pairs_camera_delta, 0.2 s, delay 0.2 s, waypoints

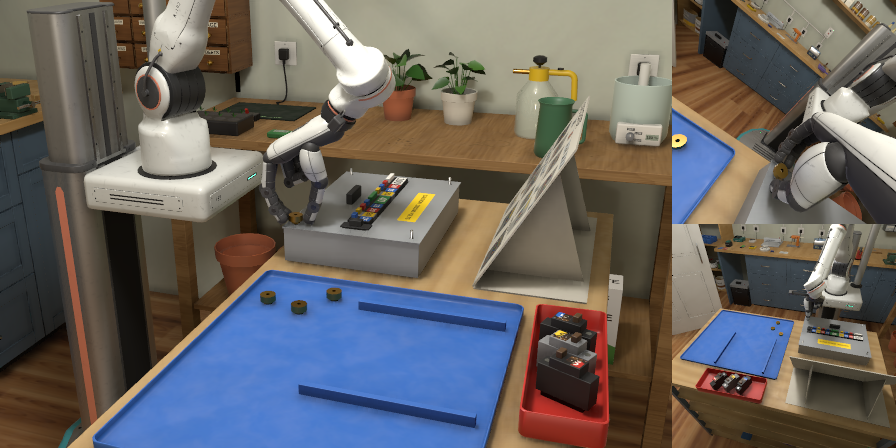R -76 -20 1449, 2 93 37, -94 -11 32, 28, tips 20 40 177, 33 89 178, 9 90 177, -14 59 80, -32 59 72. Base. Camera 599, -2 -93 -36

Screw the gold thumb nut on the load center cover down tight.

position x=-1 y=+0 z=+0 rotation rx=-1.1 ry=-45.2 rz=-17.0 grip=+2 thumb thumb_x=+1 thumb_y=+1 thumb_z=+0 index index_x=+0 index_y=+2 index_z=+0 middle middle_x=+0 middle_y=+2 middle_z=+0 ring ring_x=+0 ring_y=-3 ring_z=+9 little little_x=+1 little_y=-2 little_z=+9 | base forward=+0 left=+0 turn_left=+0.0
